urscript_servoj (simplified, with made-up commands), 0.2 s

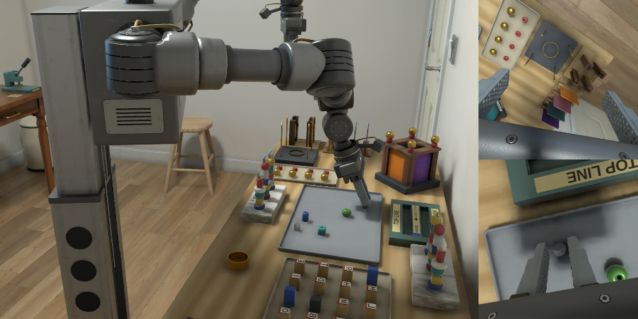R joints 88 -10 -119 71 -67 -17 13, 595 -8 32, 39 -14 -91, -34 -94 0, 24. L joints -32 135 40 116 -70 32 149, 447 380 333, 0 0 -100, 0 100 0, 110. Torso joints 748. Camera 200 -1146 592, 6 93 -36, 100 -6 0
right: servoj([1.5303, -0.1730, -2.0784, 1.2332, -1.1779, -0.2903, 0.2284])
right: rq_move(200)
left: servoj([-0.5655, 2.3627, 0.6929, 2.0227, -1.2194, 0.5534, 2.6060])
left: rq_move(0)
set_torso([0.748])

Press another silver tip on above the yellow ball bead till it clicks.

right: servoj([1.5139, -0.1761, -2.0872, 1.2214, -1.1661, -0.2998, 0.2227])
